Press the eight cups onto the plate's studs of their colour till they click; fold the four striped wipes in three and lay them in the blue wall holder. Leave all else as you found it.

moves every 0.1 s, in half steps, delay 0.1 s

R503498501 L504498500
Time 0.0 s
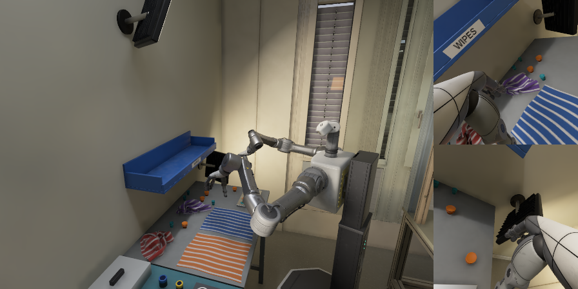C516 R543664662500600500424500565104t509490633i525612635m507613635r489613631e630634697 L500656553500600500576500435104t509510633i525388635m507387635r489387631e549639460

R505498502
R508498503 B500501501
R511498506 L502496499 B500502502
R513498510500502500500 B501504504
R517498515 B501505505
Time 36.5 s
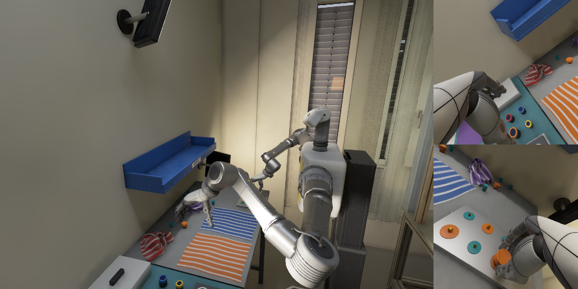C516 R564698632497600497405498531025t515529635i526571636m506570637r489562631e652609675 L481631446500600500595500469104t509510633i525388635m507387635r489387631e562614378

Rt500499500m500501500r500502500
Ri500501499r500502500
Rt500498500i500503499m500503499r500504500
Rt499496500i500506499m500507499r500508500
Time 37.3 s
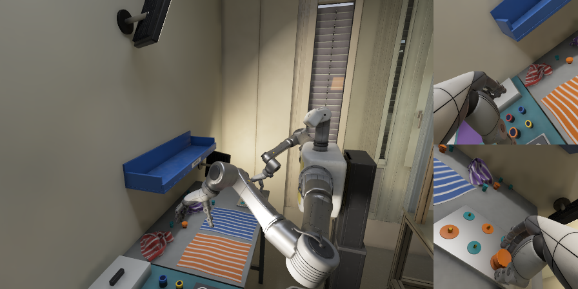C516 R565698632497600497405498531041t514522635i525580635m506580636r489576632e652609675 L481631446500600500595500469104t509510633i525388635m507387635r489387631e561614378

R502488499m500497500
R502476499
R500460500t500501500i500499500
R495452497
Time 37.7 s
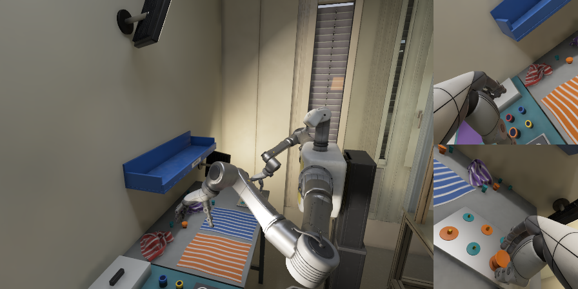C516 R564695632497600497405498531036t514525635i525577635m506577635r489577631e652607675 L481631446500600500595500469104t509510633i525388635m507387635r489387631e561614378

R471460489500498500500
R442476479500496500500
R424492475499496498500
R416500471499496498500
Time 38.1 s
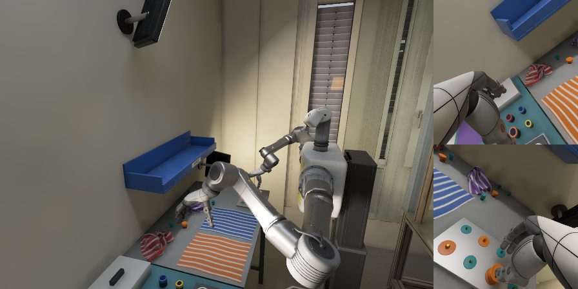C516 R558688629497600497404498529035t514525635i525577635m506577635r489577631e648607676 L481631446500600500595500469104t509510633i525388635m507387635r489387631e561614378

R416502469502494499500
R416502469503494501500
R416502469503494501500
R414500470
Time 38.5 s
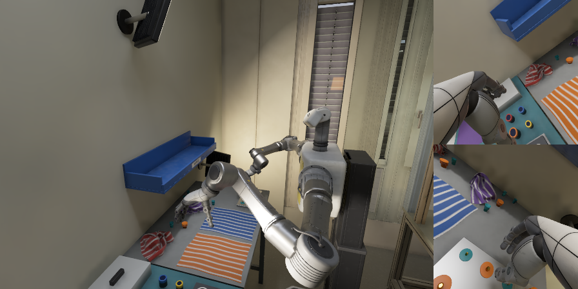C516 R541688623499600498403499526035t514525635i525577635m506577635r489577631e631624675 L481631446500600500595500469104t509510633i525388635m507387635r489387631e561614378

R414502470502496499500
R415502472502494499500
R416502471
R416500469501496502500
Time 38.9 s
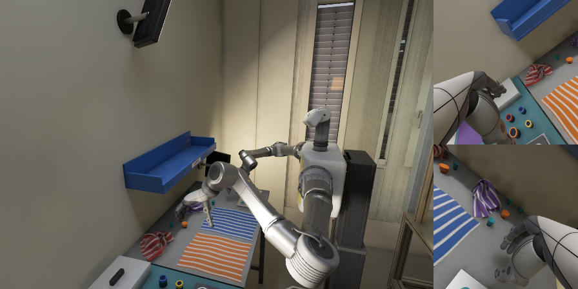C516 R522689617500600499403500522035t514525635i525577635m506577635r489577631e612634671 L481631446500600500595500469104t509510633i525388635m507387635r489387631e562614378

R416502469501494502500
R416502471501494502500
R425506477501496502500
R435510482501498502500
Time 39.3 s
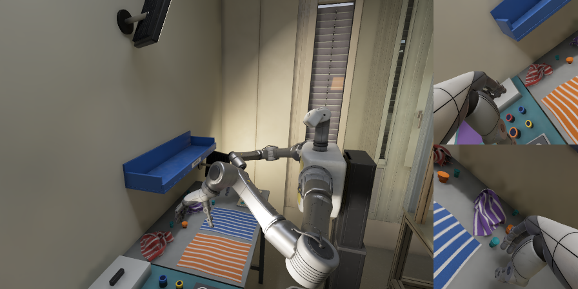C516 R504690611500600499402501519035t514525635i525577635m506577635r489577631e596638664 L481631446500600500595500469104t509510633i525388635m507387635r489387631e562614378

R453520493501498502500
R471528501
R485532507
R494532506
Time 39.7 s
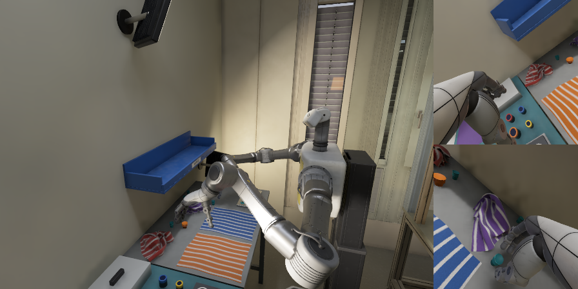C516 R493694608501600500401501517035t514525635i525577635m506577635r489577631e587641659 L481631445500600500595500469104t509510633i525388635m507387635r489387631e562614378

R499530504
R503526501
R503518501
R503512501e502514493
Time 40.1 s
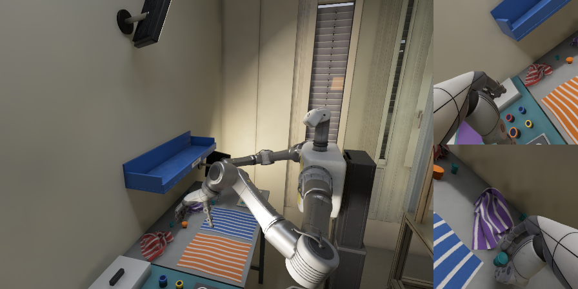C516 R492700609500600500401500517035t514525635i525577635m506577635r489577631e587644658 L481631446500600500595500469104t509510633i525388635m507387635r489387631e562614378

hold
hold
hold
Rt500503500i500498500m500498500r500498500
R501500502t501506500i500495500m500495500r500494500
